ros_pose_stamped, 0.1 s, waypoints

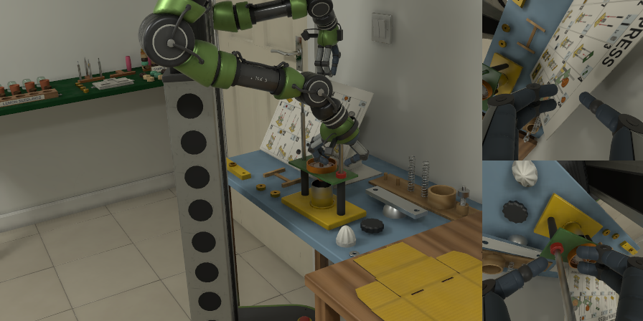R 227 -116 177, -1 44 -90, -94 30 16, 36, tips 0 -27 129, 12 25 130, -12 26 130. L 256 283 306, 0 -1 -100, 50 86 -1, 30, tips 0 32 142, 12 -15 137, -12 -15 137. Base. Camera 59 -1466 732, -5 93 -37, 100 2 -7
right_pose: {position: {x: 0.2266, y: -0.1158, z: 0.1768}, orientation: {x: -0.560, y: 0.797, z: 0.189, w: 0.124}}
right_gripper: {position: 0.0359}
right_thumb: {thumb_x: 0.0000, thumb_y: -0.0274, thumb_z: 0.1292}
right_index: {index_x: 0.0115, index_y: 0.0255, index_z: 0.1303}
right_middle: {middle_x: -0.0115, middle_y: 0.0259, middle_z: 0.1303}
left_pose: {position: {x: 0.2557, y: 0.2832, z: 0.3058}, orientation: {x: -0.261, y: -0.965, z: 0.003, w: 0.001}}
left_gripper: {position: 0.0300}
left_thumb: {thumb_x: 0.0000, thumb_y: 0.0322, thumb_z: 0.1421}
left_index: {index_x: 0.0115, index_y: -0.0149, index_z: 0.1366}
left_middle: {middle_x: -0.0115, middle_y: -0.0149, middle_z: 0.1368}
base: {forward: 0.0000, left: 0.0000, turn_left: 0.000}

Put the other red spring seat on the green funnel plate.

right_pose: {position: {x: 0.2166, y: -0.1161, z: 0.2168}, orientation: {x: -0.533, y: 0.837, z: 0.097, w: 0.070}}
right_gripper: {position: 0.0363}
right_thumb: {thumb_x: 0.0000, thumb_y: -0.0275, thumb_z: 0.1291}
right_index: {index_x: 0.0115, index_y: 0.0264, index_z: 0.1302}
right_middle: {middle_x: -0.0115, middle_y: 0.0264, middle_z: 0.1298}
left_pose: {position: {x: 0.2556, y: 0.2829, z: 0.3056}, orientation: {x: -0.264, y: -0.965, z: 0.002, w: 0.001}}
left_gripper: {position: 0.0301}
left_thumb: {thumb_x: 0.0000, thumb_y: 0.0351, thumb_z: 0.1431}
left_index: {index_x: 0.0115, index_y: -0.0138, index_z: 0.1371}
left_middle: {middle_x: -0.0115, middle_y: -0.0129, middle_z: 0.1378}
base: {forward: -0.0001, left: -0.0001, turn_left: 0.000}
